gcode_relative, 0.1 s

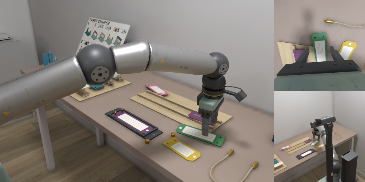R 712 -293 853, 8 0 -100, -97 -22 -8, 73. Base. Camera 41 -652 1315, 62 67 -42, 73 -68 0

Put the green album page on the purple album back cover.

G91 G1 X0.3 Y-0.3 Z-1.7
